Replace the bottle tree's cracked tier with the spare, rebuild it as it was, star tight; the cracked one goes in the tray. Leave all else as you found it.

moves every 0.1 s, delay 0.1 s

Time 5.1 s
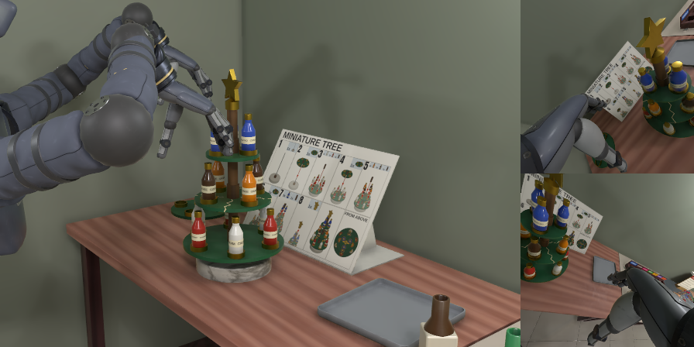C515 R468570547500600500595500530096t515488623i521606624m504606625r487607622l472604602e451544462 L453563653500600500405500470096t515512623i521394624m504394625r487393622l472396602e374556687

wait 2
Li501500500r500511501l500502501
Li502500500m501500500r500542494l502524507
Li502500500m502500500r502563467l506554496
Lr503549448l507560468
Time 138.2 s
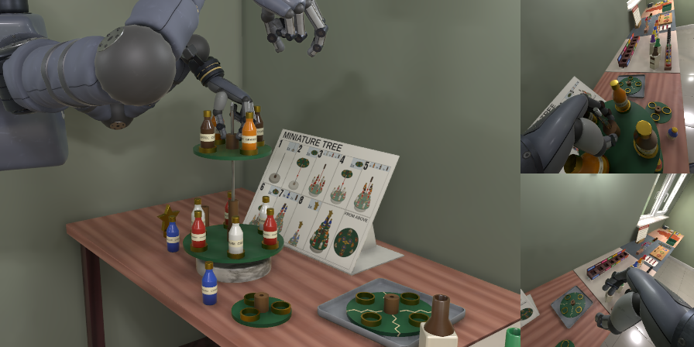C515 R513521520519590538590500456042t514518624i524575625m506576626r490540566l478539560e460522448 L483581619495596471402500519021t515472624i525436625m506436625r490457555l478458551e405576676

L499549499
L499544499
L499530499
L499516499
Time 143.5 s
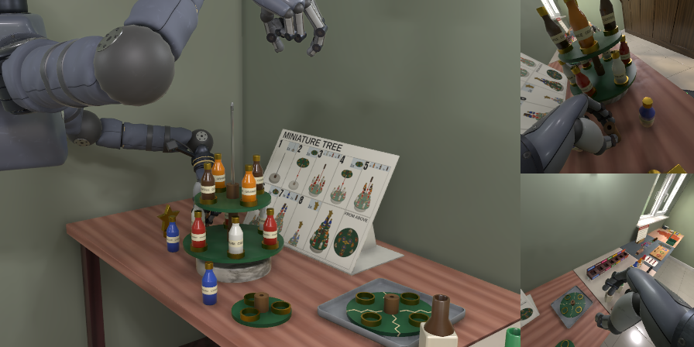C515 R512521520519590539590500456042t514518624i524575625m506576625r490540566l478539560e460522448 L460643660475595479437501577018t515473625i524441626m506440626r490460565l478461560e384586677

Lt501485495i499507497m499506496
L500498500t501485496i499509498m500509497r500500497l501500497
L499490500m500509497r500500497
L500479499l501500498
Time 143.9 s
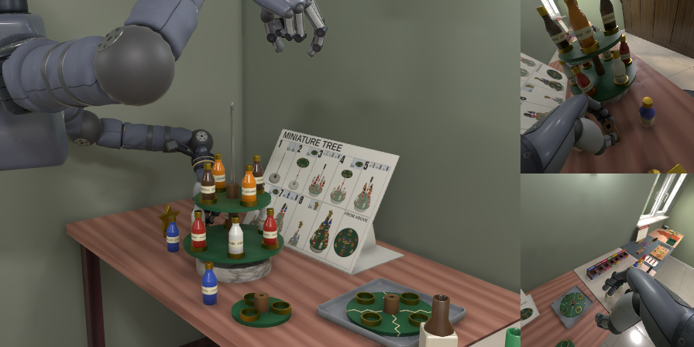C515 R512521520519590538590500456042t514518624i524575625m506576626r490540566l478539560e460522448 L460643660475594479437500577016t515470624i524440625m506439625r490460562l479461556e384585677

L503463495500499500500r500500497l500500498
L506450490500497500500
L508442486500496501500r499499497l500500498
L510440483500495501500
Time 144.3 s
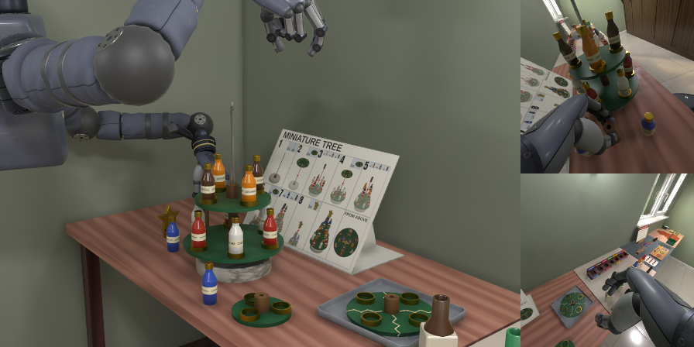C515 R512521520519590538590500456042t514518624i524575625m506576626r490540566l478539560e460522448 L461632659475595479436500577015t515471625i524441626m506440625r491460559l479461554e382582680

L511440482500494500500
L511441481499494500500r500499499l500499499e511484508
L511441481499493500500
L511442480500493500500
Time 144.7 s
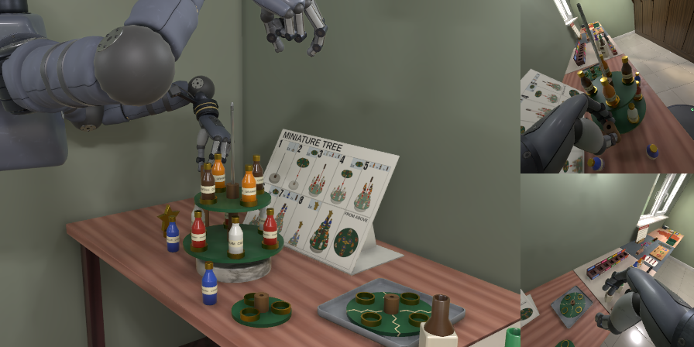C515 R512521520519590538590500456042t514518624i524575625m506576625r490540566l478539560e460522448 L466603650477595477429500571015t515471625i524441626m506440625r490459557l479460552e386576684

L512442479500493500500r500499499l500499499
L513442478500493500500
L513443477499493500500
L513443476499493500500
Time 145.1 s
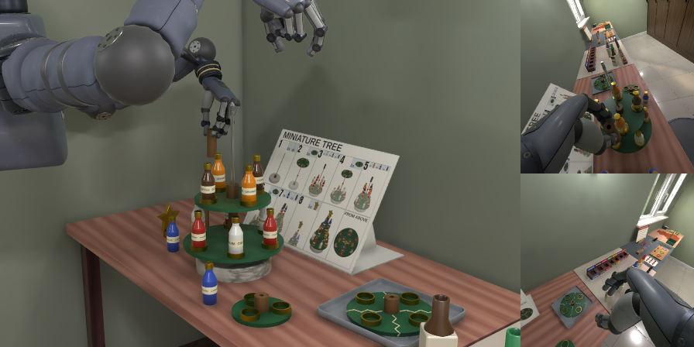C515 R512521520519590538590500456042t514518624i524575625m506576625r490540566l478539560e460522448 L471581643479595475423500564015t515471625i524441626m506440625r490458556l478459551e395569685

L513444474500494500500
L514446472500495501500
L515451469500495501500
L516458469500496500500
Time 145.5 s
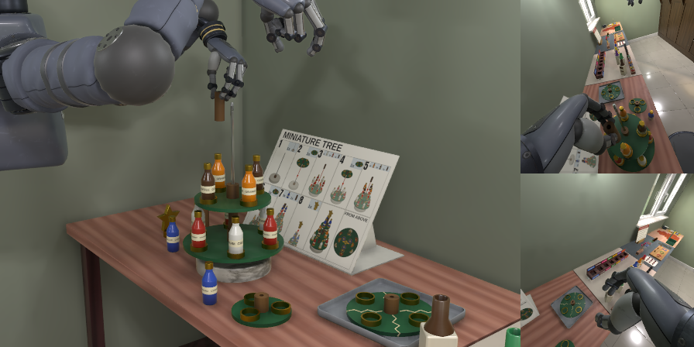C515 R512521520519590538590500456042t514518624i524575625m506576625r490540566l478539560e460522448 L476556632482595473417500556015t515471625i524441626m506440625r490458556l478459551e410558682

L514474474500497499500
L512488482
L507497491499499500500
hold
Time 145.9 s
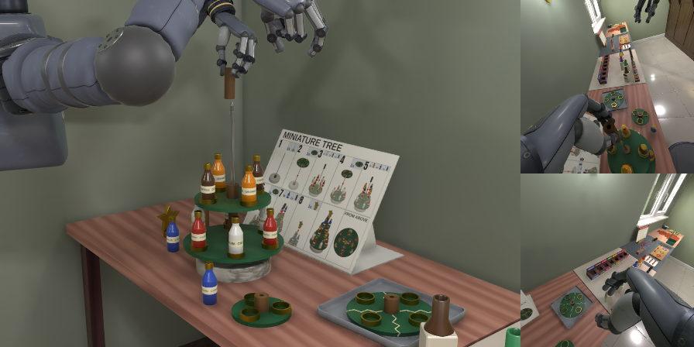C515 R512521520519590539590500456042t514518624i524575625m506576625r490540566l478539560e460522448 L483541619483595473414500552015t515471625i524441626m506440625r490458556l478459551e422550676

hold
hold
hold
L500502499
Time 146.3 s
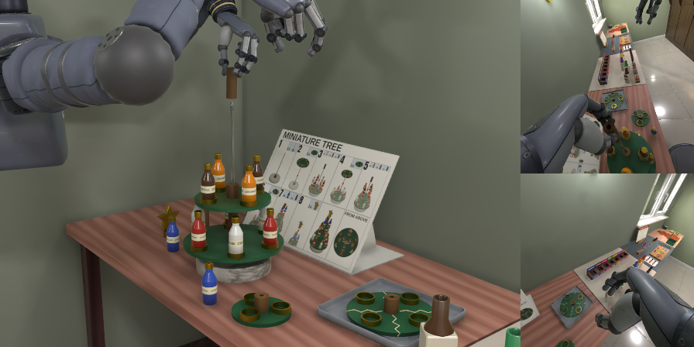C515 R512521520519590538590500456042t514518624i524575625m506576625r490540566l478539560e460522448 L484541618483594472414500551015t515471625i524441626m506440625r490458556l478459551e422550676

L501505499
L501506500
L500505501
L499505501
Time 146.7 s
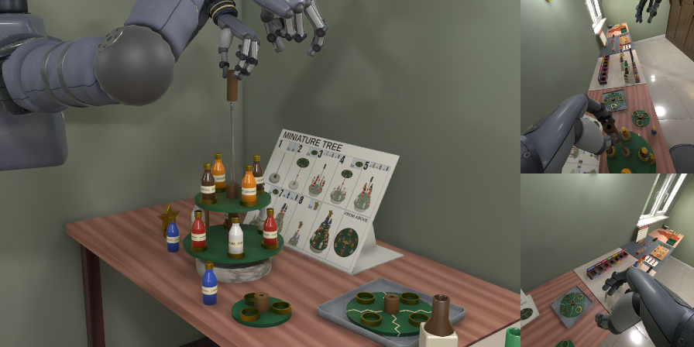C515 R512521520519590539590500456042t514518624i524575625m506576625r490540566l478539560e460522448 L484543618483594472414500551015t515471625i524441626m506440625r490458556l478459551e422551676

L499505500
L500505500
L500505500
L500506500
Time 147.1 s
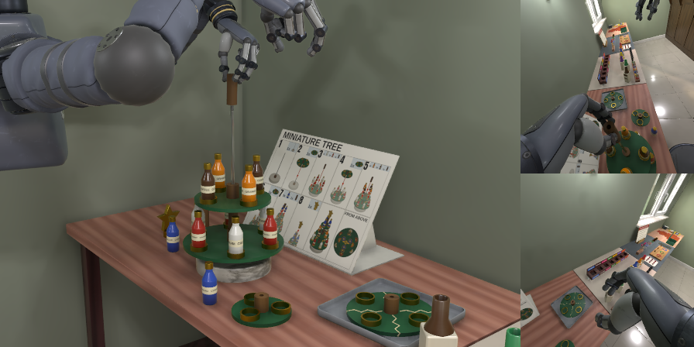C515 R512521520519590538590500456042t514518624i524575625m506576625r490540566l478539560e460522448 L484545618483594472414500551015t515471625i524441626m506440625r490458556l478459551e421553676

L500506500
L500505500
L500505500
L500505500
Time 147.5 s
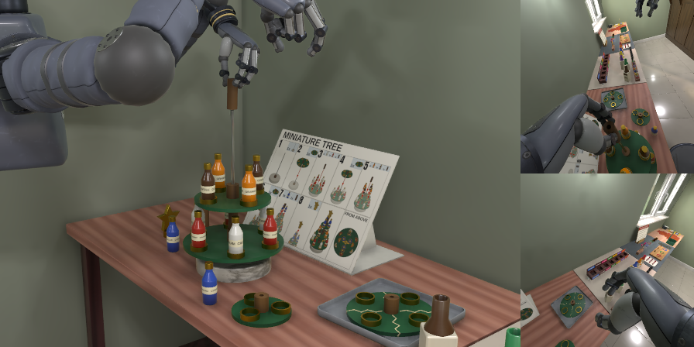C515 R512521520519590538590500456042t514518624i524575625m506576626r490540566l478539560e460522448 L484548618483594472414500551015t515471625i524441626m506440625r490458556l478459551e420554676

L499505500
L499504500
hold
hold
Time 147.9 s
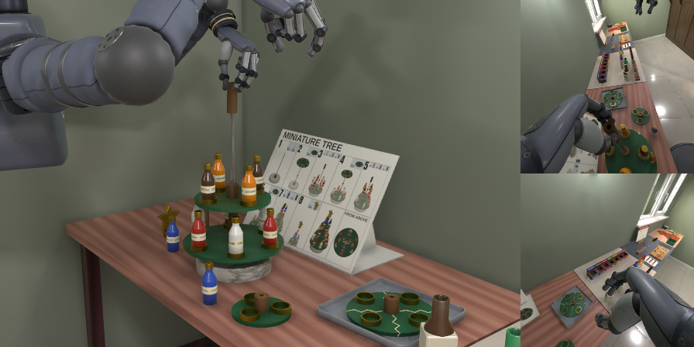C515 R512521520519590538590500456042t514518624i524575625m506576625r490540566l478539560e460522448 L484550618483594472414500551015t515471625i524441626m506440625r490458556l478459551e420555676

L500499500
L500500500
L500506500
L499514500
L499526501
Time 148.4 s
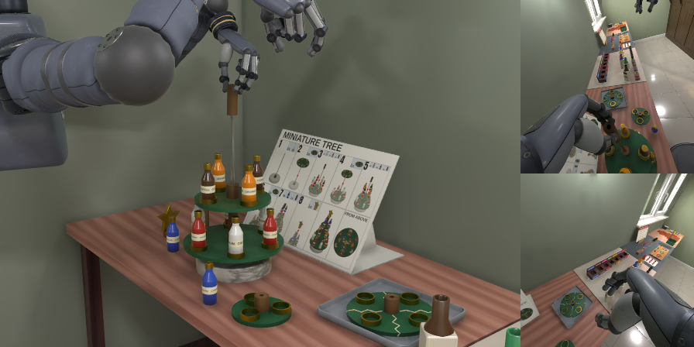C515 R512521520519590539590500456042t514518624i524575625m506576625r490540566l478539560e460522448 L484551618483594472414500551015t515471625i524441626m506440625r490458556l478459551e419556676

L499537501
L499543500
L500546500
L500547500
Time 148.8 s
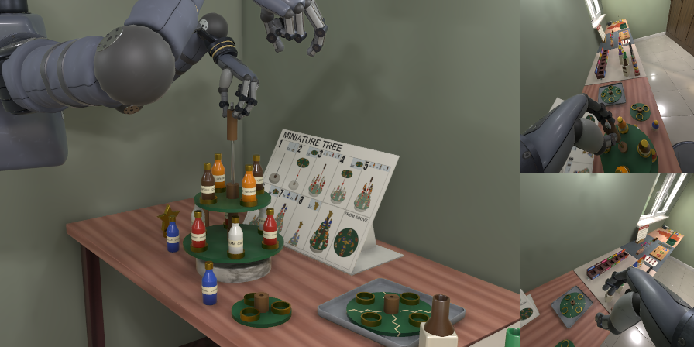C515 R512521520519590538590500456042t514518624i524575625m506576625r490540566l478539560e460522448 L484567618483594472414500551015t515471625i524441626m506440625r490458556l478459551e414564677

L500546500
L500541500
L500534500
L500522500
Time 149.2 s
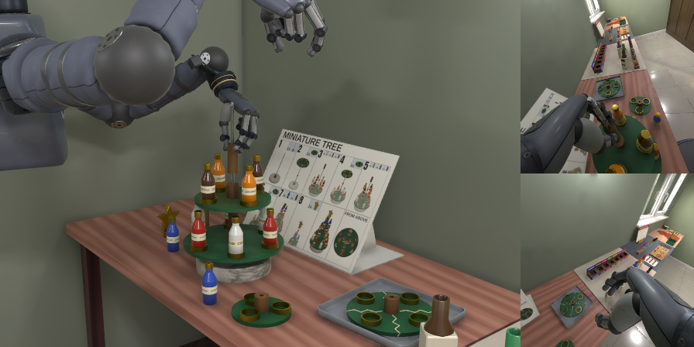C515 R512521520519590538590500456042t514518624i524575625m506576625r490540566l478539560e460522448 L484586618483594472414500551015t515471625i524441626m506440625r490458556l478459551e407573676

L500512500
hold
hold
hold
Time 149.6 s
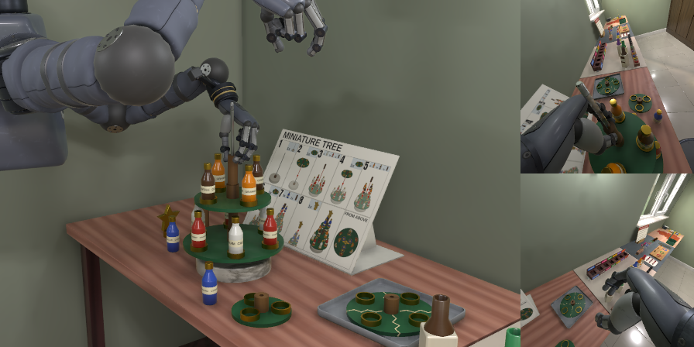C515 R512521520519590538590500456042t514518624i524575625m506576625r490540566l478539560e460522448 L484591618483594472414500551015t515471625i524441626m506440625r490458556l478459551e405576675

Lt500492498i499504498m500503498
L499498500t500499500i500500501m500501500
Lt500501500i500498500m500499500
L500497500t500503500i500497500m500497500
L500489500t500503499i500496499m500496499
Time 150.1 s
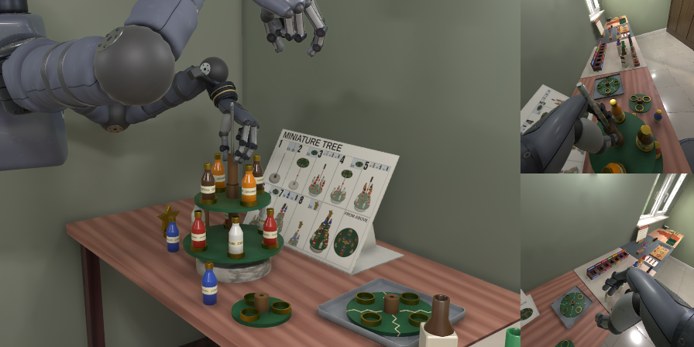C515 R512521520519590538590500456042t514518624i524575625m506576625r490540566l478539560e460522448 L484591618483594472414500551018t515473625i524440626m506439626r490458556l478459551e405576675

L500478500t500507500i500490500m500492500r500501502l500501501
L501462501500499500500t500512500i500484500m500486500r500502506l501503503
L502449501500497500500t500508500i500488500r500501505l501501505
L498445493499495500500l501500504
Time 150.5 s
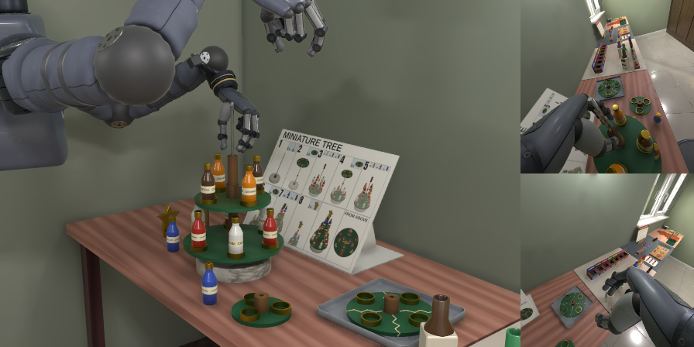C515 R512521520519590538590500456042t514518624i524575625m506576625r490540566l478539560e460522448 L484584618483594472414500551031t515478625i524432626m506432625r490459557l478460552e408572676

L491450480499494501500r500500502l500501503
L489467465499494501500r500500502l500500502
L491488455499494501500i499500500r500500502l500500502
L495512449498493501500r500500502
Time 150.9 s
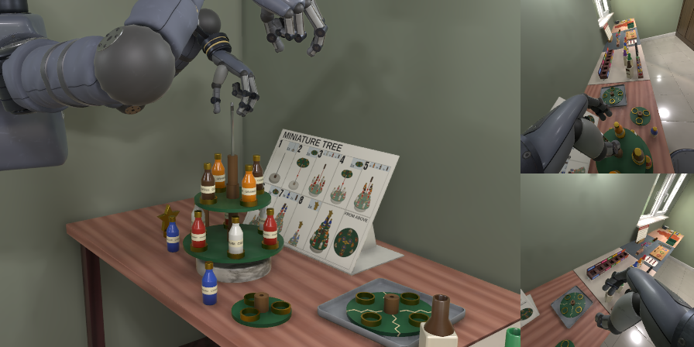C515 R512521520519590538590500456042t514518624i524575625m506576625r490540566l478539560e460522448 L482561611485594469410500543046t515484624i524423626m506423625r490460563l479461557e416564675

L501529449498492500500t500499500r500500502l500500502
L506541453498492500500r500500502
L508546458498492500500
L510550463498492500500
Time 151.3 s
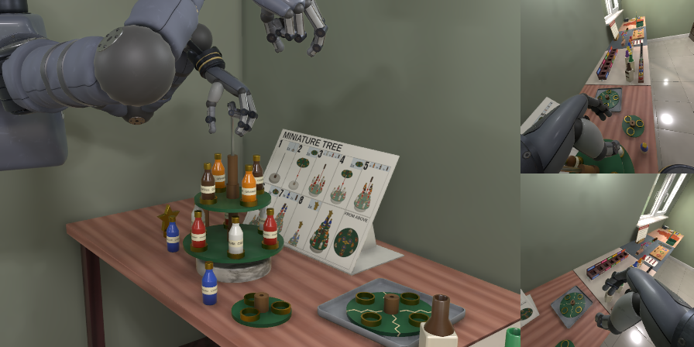C515 R512521520519590538590500456042t514518624i524575625m506576625r490540566l478539560e460522448 L482571589488593466406500533046t515484624i523423626m506423625r490459565l478461559e421571666

L511553467498491500500
L512555470498491500500
L513556472499491500500
L514557475499492500500e492523476
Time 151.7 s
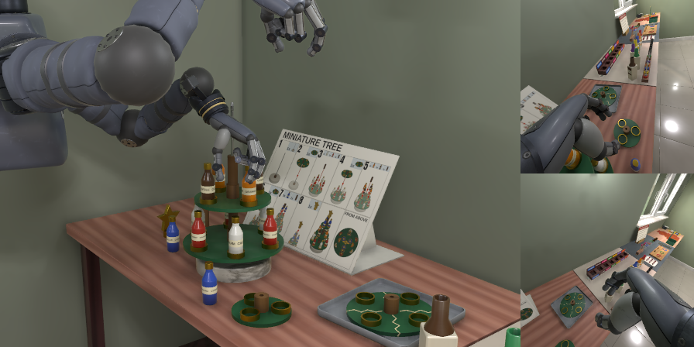C515 R512521520519590538590500456042t514518624i524575625m506576625r490540566l478539560e460522448 L486594574492592462402500521046t515484624i523423626m506422625r490459566l478461560e420583655

L514558477498492500500e491522476
L514559480498492500500e490522475
L514560483499493500500
L514558487500494499500
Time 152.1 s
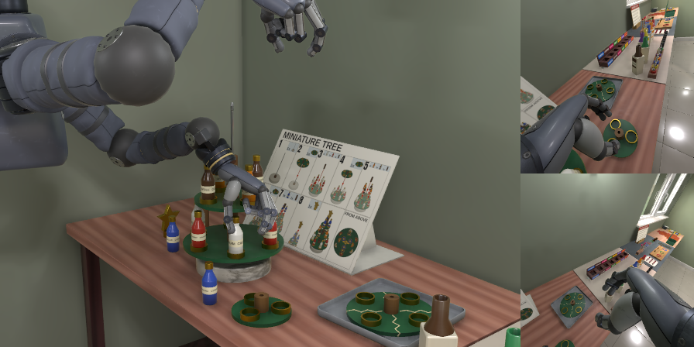C515 R512521520519590538590500456042t514518624i524575625m506576626r490540566l478539560e460522448 L493618563496591459400500509046t515484624i523423626m506422625r490459566l478461560e417593644

L514554491499495499500
L512541496
L509527501500498500500
L505513503
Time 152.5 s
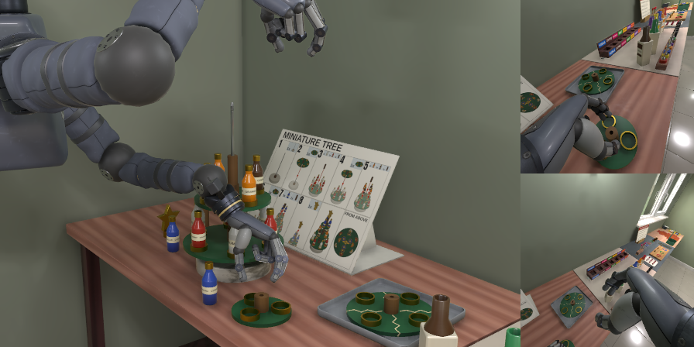C515 R512521520519590538590500456042t514518624i524575625m506576625r490540566l478539560e460522448 L498640558499590457400500503046t515484624i523423626m506422625r490459566l478461560e414598634

L502504502
hold
L500500501
L500501501t500496500i500505500m500504500
L500505501t500495500m500505500
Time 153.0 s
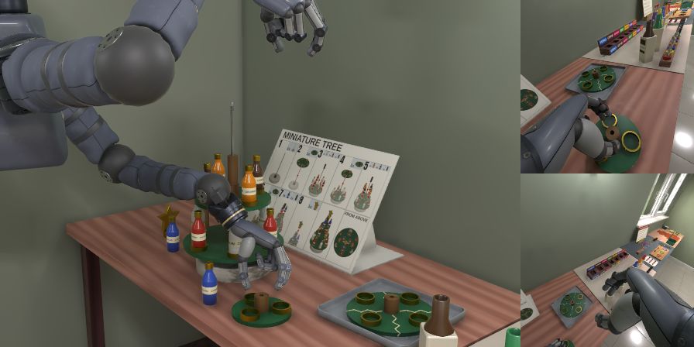C515 R512521520519590539590500456042t514518624i524575625m506576626r490540566l478539560e460522448 L500643559499591458400500502046t515484624i523423626m506422625r490459566l478461560e414599633

L499510500t500495500i500506500m500505500
L499513500t500496500i500506500m500505500
L499514500t500496500i500506500m500505500
L500510500t500496500i500506500m500505500
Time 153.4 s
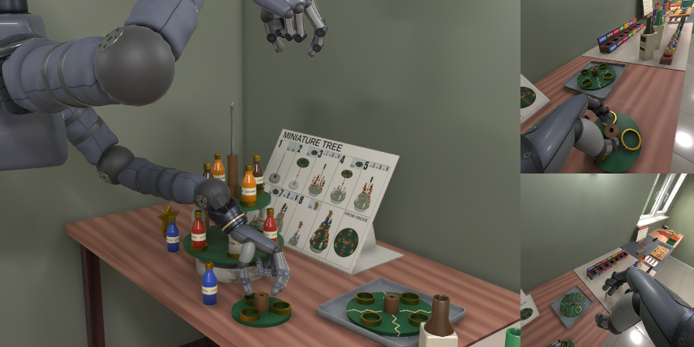C515 R512521520519590538590500456042t514518624i524575625m506576625r490540566l478539560e460522448 L499647559499591458400500502034t515478624i523430626m506429625r490459566l478461560e413599632

L500505500t500496500i500506500m500505500
L500502500t500496500i500506500m500505500
Lt500501500i500501500m500505500
Lt500501500i500501499m500505500
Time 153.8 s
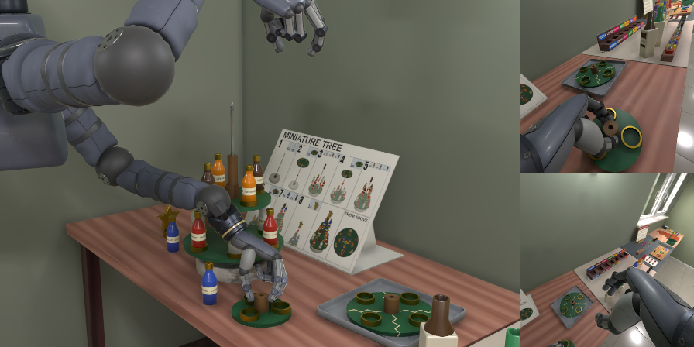C515 R512521520519590539590500456042t514518624i524575625m506576625r490540566l478539560e460522448 L499650559499591458400500502024t515475625i524436626m506435625r490459566l478461560e413600632

Lt500497500i500504499m500501500
Lt501487497i499508498m500502498r500500499l501500499
Lt502480495i499510497m500505497r500500497l501500497
L500498500t502478494i498511497m500507497
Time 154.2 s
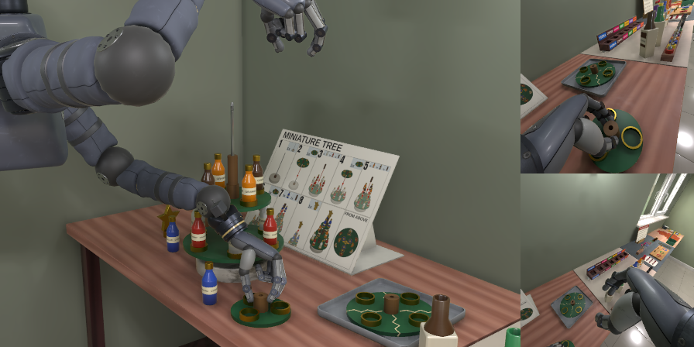C515 R512521520519590539590500456042t514518624i524575625m506576625r490540566l478539560e460522448 L499650559499591458400500502023t515475625i524437626m506438625r490459566l479461559e413600631

L500490500t502479494i498512497m499508497r500500497l501500497e503497505
L499478500t503479494i498512496m499509496r500500497e504495508
L494460499500501500500i498513496l500500498e503494512
L488445498500502500500t504478493i498514495m500510495r500500497l500500498e504492514
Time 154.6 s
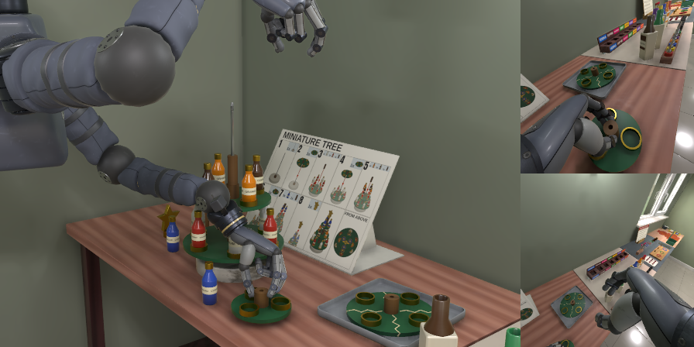C515 R512521520519590539590500456042t514518624i524575625m506576626r490540566l478539560e460522448 L499645559499591458400500502021t514473624i524437626m506437625r490460562l479461556e414599633

L484436500500503500500m500509496l500500498e507490517
L481434503500504500500r500499497l500499498e509487519
L480434507500505500500l500499498
L481434511500506500500
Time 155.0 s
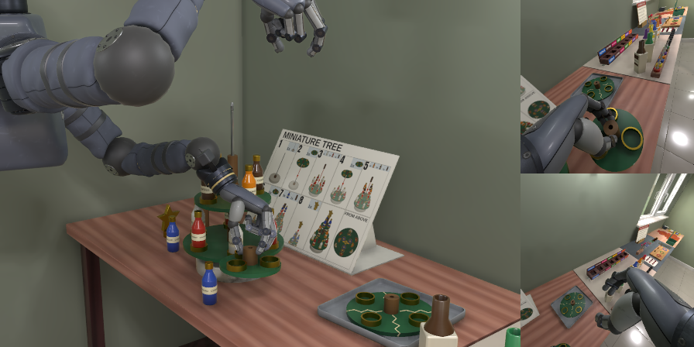C515 R512521520519590539590500456042t514518624i524575625m506576626r490540566l478539560e460522448 L493620559498591458400501505020t514473624i525438626m506438625r491459558l479461553e416595640

L481434516500507501500t504478493r499499499l500499499
L481435519500507501500
L481437524500506500500
L482439528500506500500t505478493r500499499l500499499e511471525
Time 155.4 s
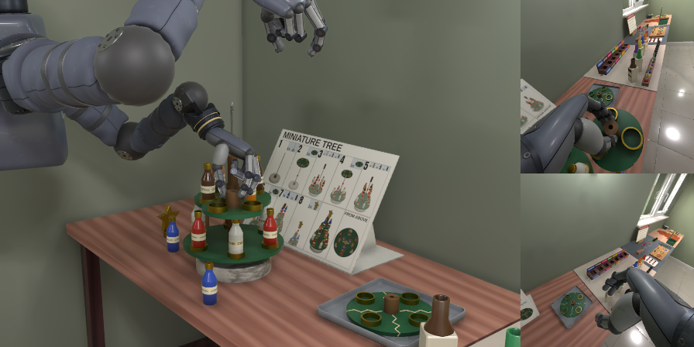C515 R512521520519590539590500456042t514518624i524575625m506576626r490540566l478539560e460522448 L486596564495591458401501513020t514473624i525438626m506438625r490458557l479459552e421587648

L484440533500507501500
L486442537500507501500
L489445542500506501500
L492449547500506500500
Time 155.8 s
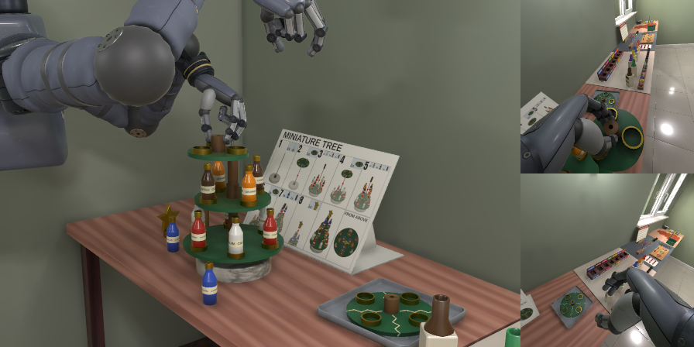C515 R512521520519590539590500456042t514518624i524575625m506576626r490540566l478539560e460522448 L478567579491591459403501523020t515473624i525437626m506438625r490457556l478458551e425574659

L498454552500506500500
L505461556500505500500
L516475556500505500500
L523490553500504500500i496515495m500508497
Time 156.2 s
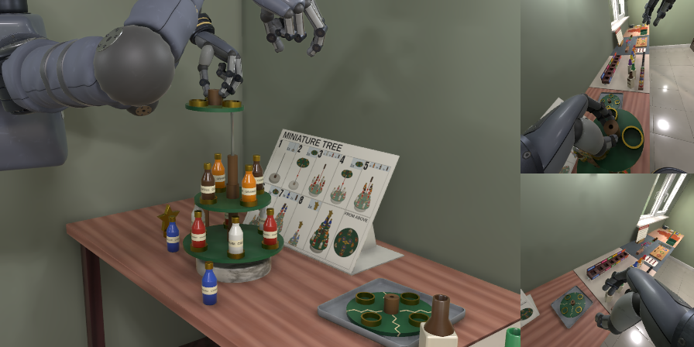C515 R512521520519590539590500456042t514518624i524575625m506576625r490540566l478539560e460522448 L476548600488591460405501530020t515473624i525437626m506439625r490457556l478458551e423563670

L518502540
L509508526500501500500
L502507512
L499502504
